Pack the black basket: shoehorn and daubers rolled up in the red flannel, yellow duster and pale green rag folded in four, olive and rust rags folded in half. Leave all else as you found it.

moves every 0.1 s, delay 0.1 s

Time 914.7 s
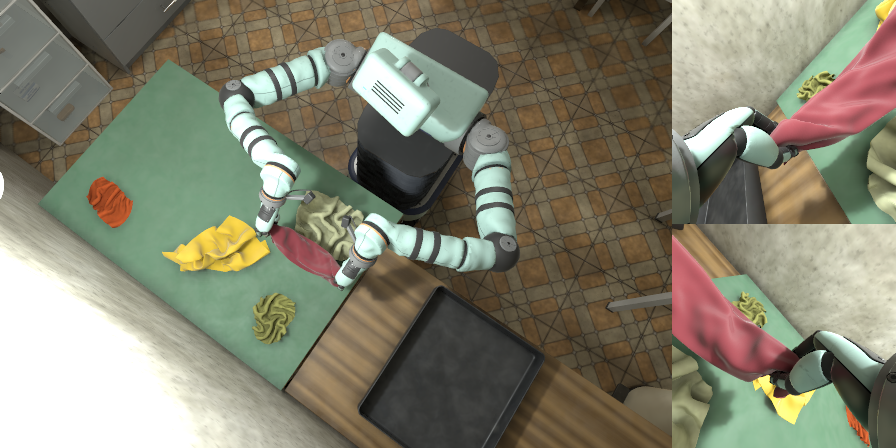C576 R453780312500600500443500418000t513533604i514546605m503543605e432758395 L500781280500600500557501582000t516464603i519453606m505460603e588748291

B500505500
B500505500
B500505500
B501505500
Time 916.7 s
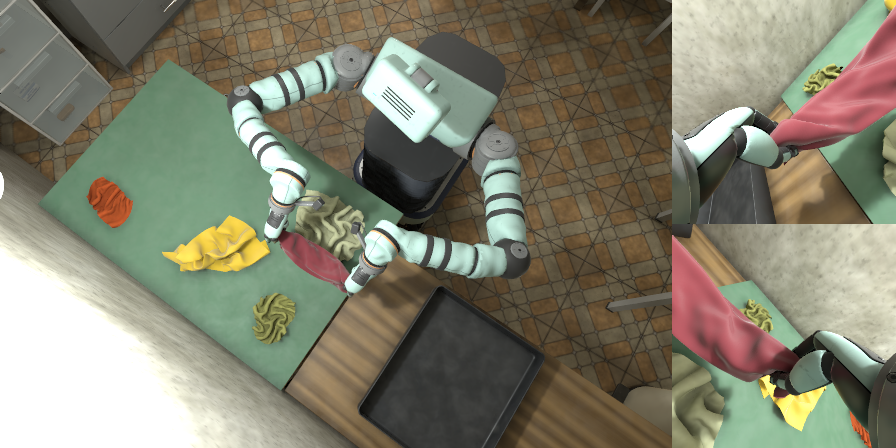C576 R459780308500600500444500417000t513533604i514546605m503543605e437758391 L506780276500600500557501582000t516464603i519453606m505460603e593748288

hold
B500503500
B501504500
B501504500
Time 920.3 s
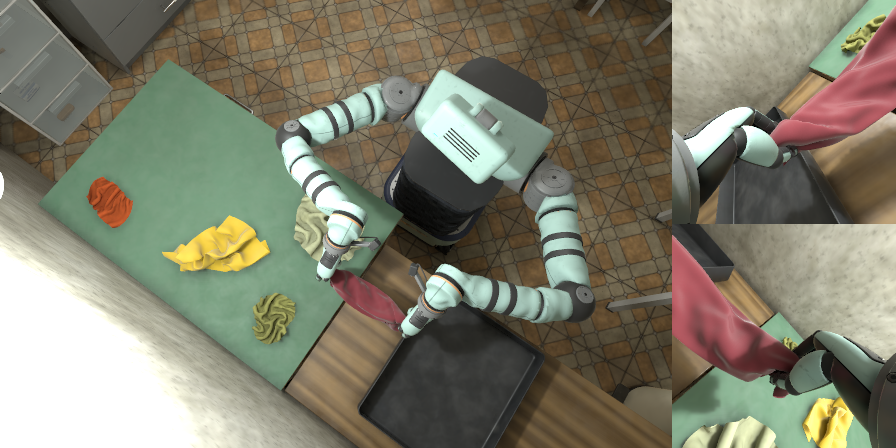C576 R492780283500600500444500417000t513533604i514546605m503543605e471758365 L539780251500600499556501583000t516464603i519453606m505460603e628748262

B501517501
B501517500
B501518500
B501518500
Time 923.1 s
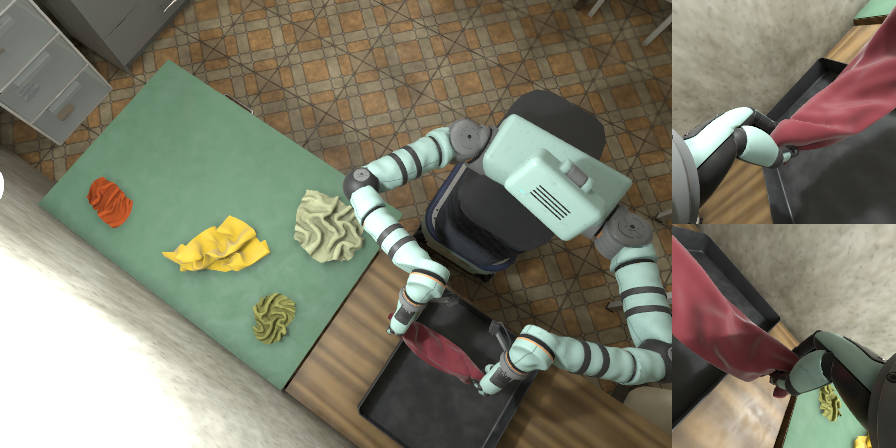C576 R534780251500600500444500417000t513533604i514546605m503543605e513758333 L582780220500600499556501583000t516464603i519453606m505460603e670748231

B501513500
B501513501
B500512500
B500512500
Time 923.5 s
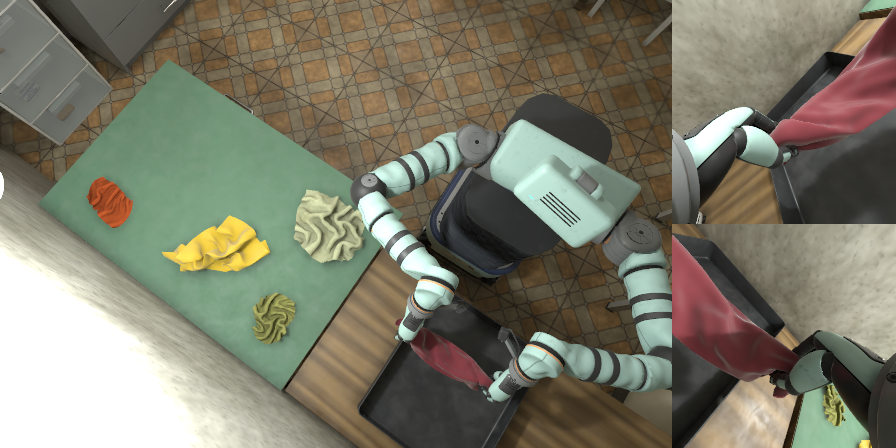C576 R539780247500600500444500417000t513533604i514546605m503543605e517758330 L586780216500600500556501583000t516464603i519453606m505460603e674748228

B501512500
B501511500
B500510500
B500510500
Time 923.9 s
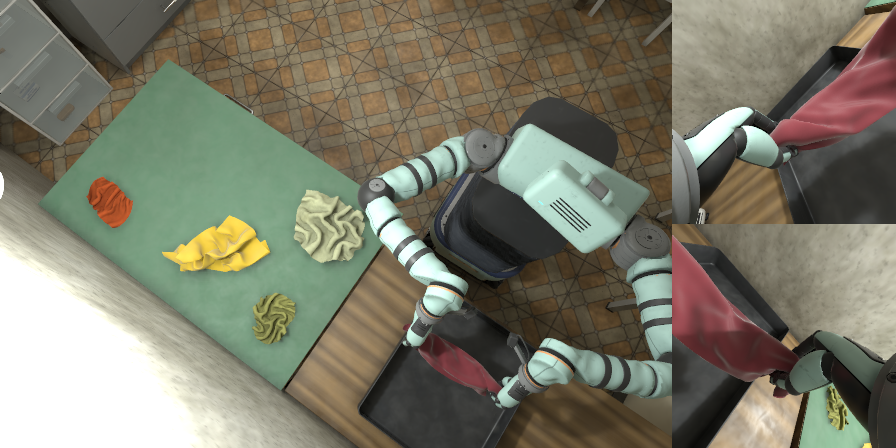C576 R543780244500600500444500417000t513533604i514546605m503543605e521758327 L590781213500600500556501583000t516464603i519453606m505460603e678748225

B500510500
B501509501
B501508501
B500508500
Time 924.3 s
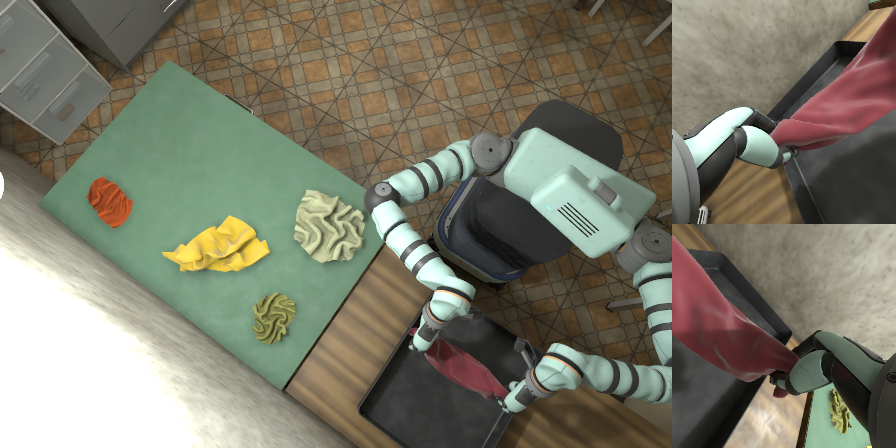C576 R547780242500600500444500417000t513533604i514546605m503543605e525758324 L594780210499600499556501583000t516464603i519453606m505460603e682748223

B500507500
B500507500
B500506500
B501506500
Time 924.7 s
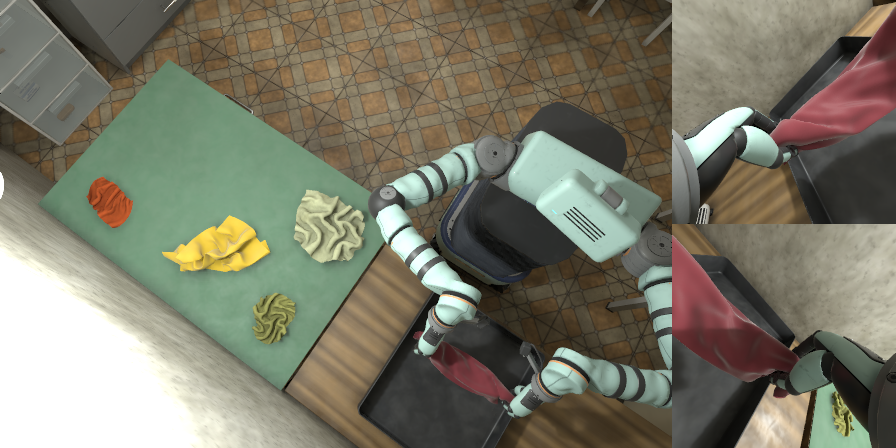C576 R549780240500600500444500417000t513533604i514546605m503543605e527758323 L596780209500600499556501583000t516464603i519453606m505460603e684748221

B501505500
B500504500
B500504500
B500504500
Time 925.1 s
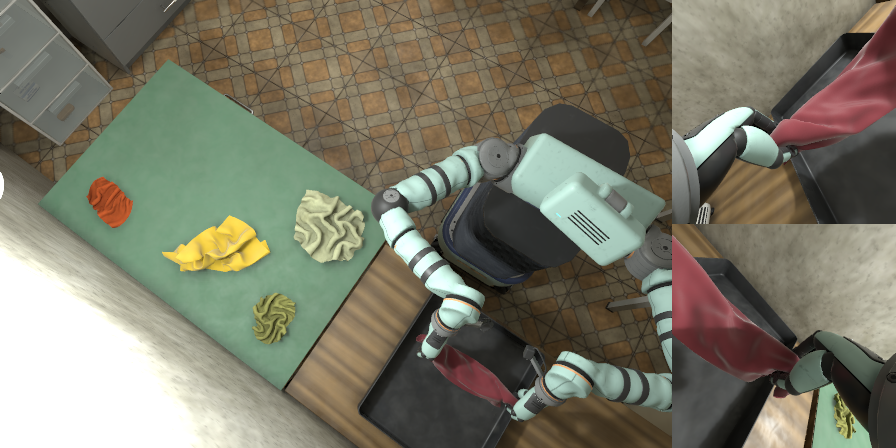C576 R551780239500600500444500417000t513533604i514546605m503543605e529758321 L598781207500600500556501583000t516464603i519453606m505460603e686748219

B500503500
B500502500
B500502500
hold
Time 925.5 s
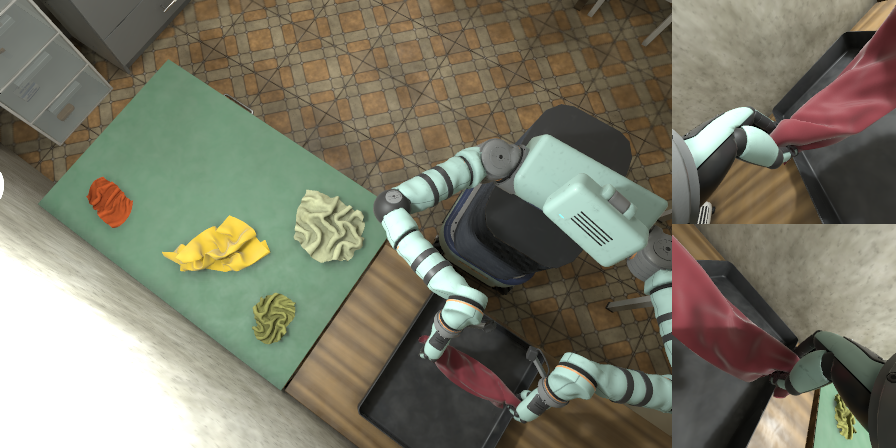C576 R552780238500600500444500417000t513533604i514546605m503543605e530758321 L599780206500600500556501583000t516464603i519453606m505460603e687748219

hold
hold
R497500498 L497500497
R494502493 L494501493
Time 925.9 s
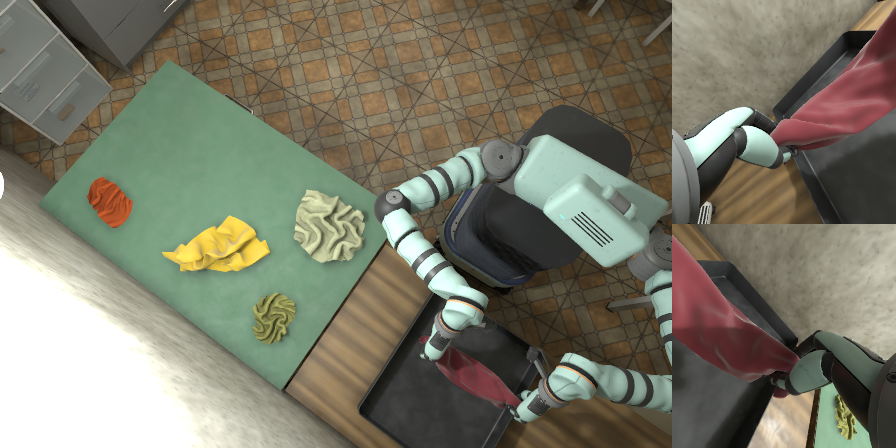C576 R552780238500600500444500417000t513533604i514546605m503543605e530758320 L599780206500600499556501583000t516464603i519453606m505460603e686749219

R492503490 L491503490
R490502488500501500500 L490503488500501500500
R490503488 L490503487
R490503488 L489503487
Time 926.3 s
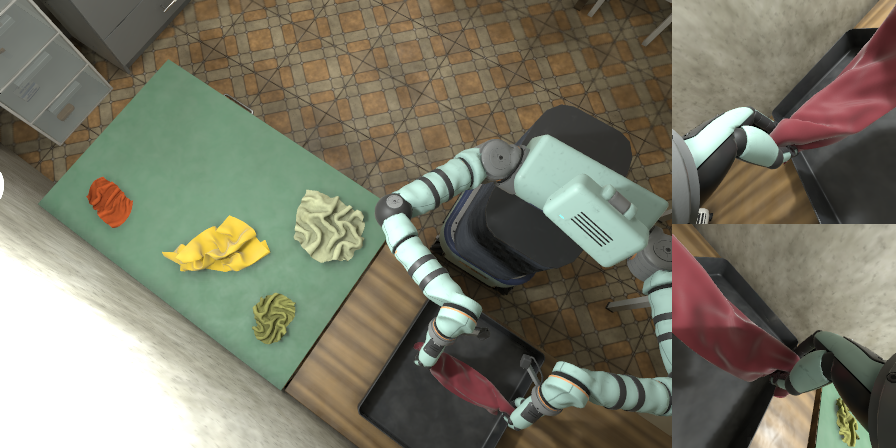C576 R547782233500600500444500417000t513533604i514546605m503543605e531760317 L595782201500600500556500583000t516464603i519453606m505460603e682751219

R490503488 L489503487
R490504488 L489503488
R490505488499501501500 L490505488499501500500
R491506489 L491507489
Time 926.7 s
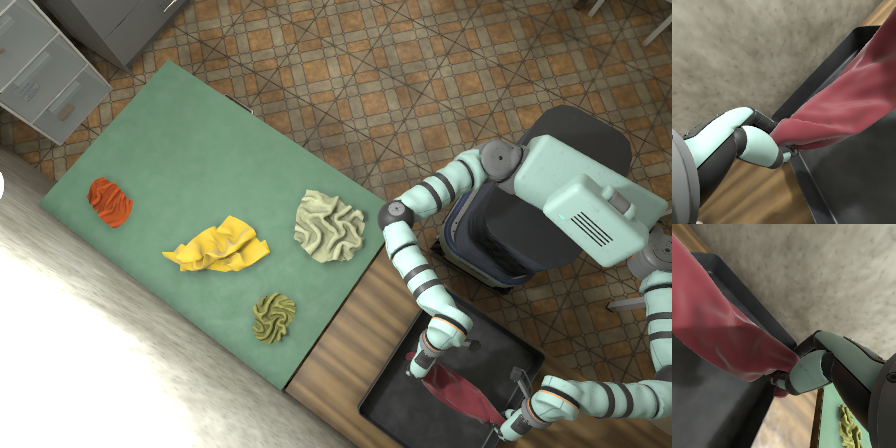C576 R543785227501600500444500417000t513533604i514546605m503543605e533763314 L589785195500600500557500582000t516464603i519453606m505460603e676754219

R492509490 L492509490
R493511491 L493510490
R494513493 L493512492
R496514495 L495514494
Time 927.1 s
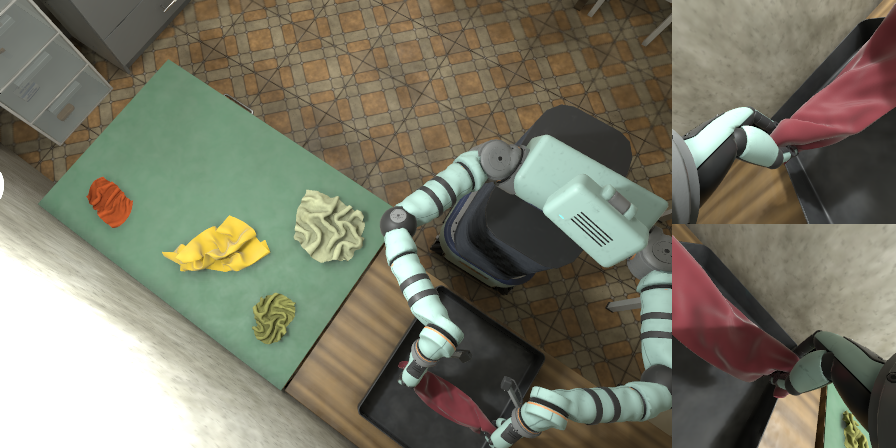C576 R539790222500600500443500418000t513533604i514546605m503543605e534766311 L585790190501600500557500582000t516464603i519453606m505460603e672758219

R497514496 L496515495
R497515496500501500500 L497515496
R497515496 L497515496
R498514497 L497514496
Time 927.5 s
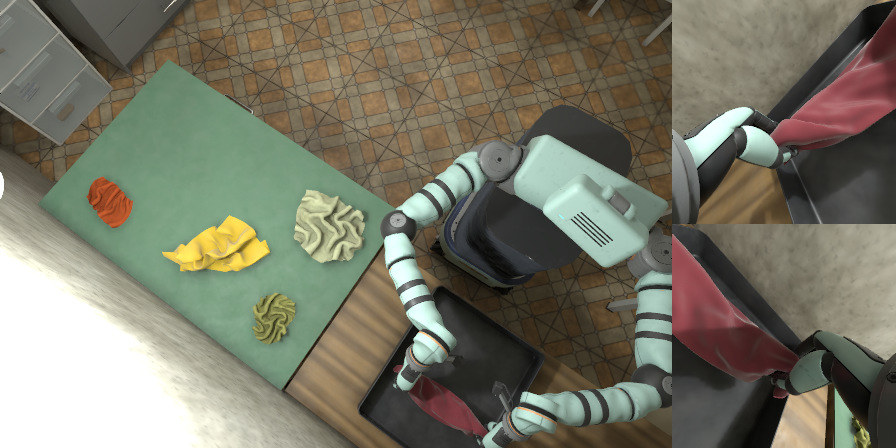C576 R537797219500600500442500418000t513533604i514546605m503543605e535770310 L583797187501600500557500582000t516464603i519453606m505460603e670762219

R498510498 L498511498
R499506499 L499507499
R500503500 L500502499
hold
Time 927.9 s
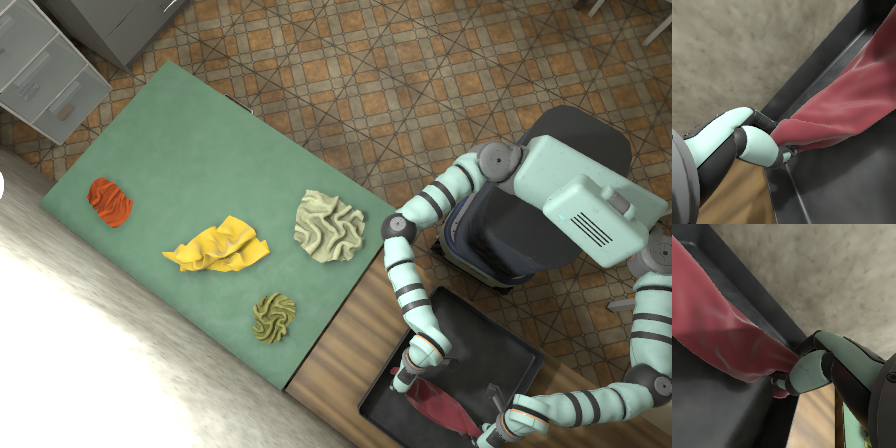C576 R536802218500600500442500418000t513533604i514546605m503543605e535773310 L582802186500600500557500582000t516464603i519453606m505460603e670764219

hold
L501498502
hold
hold
